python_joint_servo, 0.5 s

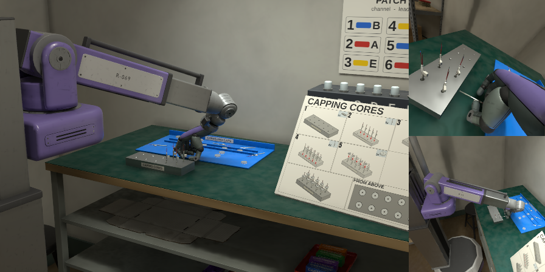R joints 15 71 146 31 -95 -110, 557 -46 806, -21 -2 -98, -9 100 0, 2, tips 18 33 104, 18 63 105, 6 36 87, -8 31 79, -18 32 70. Torso joints 703. Base. Camera -752 -1071 1341, 78 57 -26, 59 -81 0
arm.servo_j([0.258, 1.239, 0.146, 0.533, -1.658, -1.918])
arm.gripper.move(0.002)
arm.move_thumb(0.018, 0.033, 0.104)
arm.move_index(0.018, 0.063, 0.105)
arm.move_middle(0.006, 0.036, 0.087)
arm.move_ring(-0.008, 0.031, 0.079)
arm.move_little(-0.018, 0.032, 0.070)
torso.move(0.703)
base.move(0.000, 0.000, 0.000)

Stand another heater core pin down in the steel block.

arm.servo_j([0.258, 1.224, 0.150, 0.532, -1.645, -1.925])
arm.gripper.move(0.000)
arm.move_thumb(0.018, 0.036, 0.104)
arm.move_index(0.018, 0.060, 0.104)
arm.move_ring(-0.008, 0.031, 0.077)
arm.move_little(-0.018, 0.033, 0.071)
